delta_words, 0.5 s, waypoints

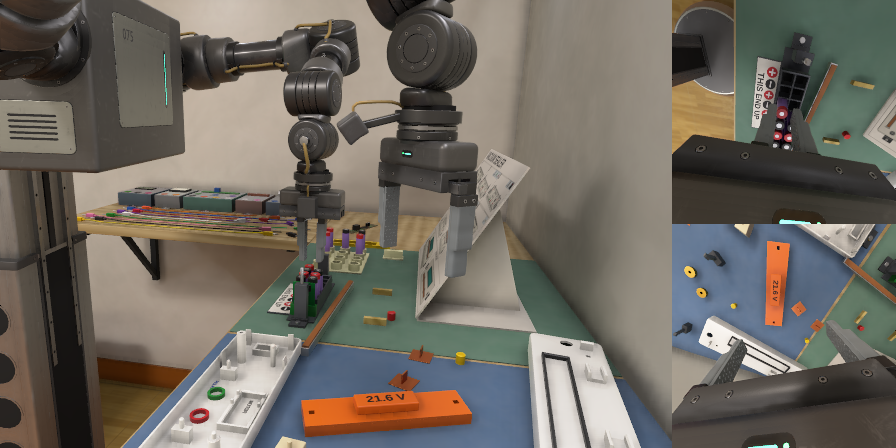R 97 145 508, 0 100 0, -47 0 88, 110. L -38 253 834, 0 100 0, 98 0 -20, 21. Camera 337, 1 23 97, 100 -3 0

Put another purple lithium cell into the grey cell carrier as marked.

R away 1 L right 48 up 31 away 106 cw 19 open 9
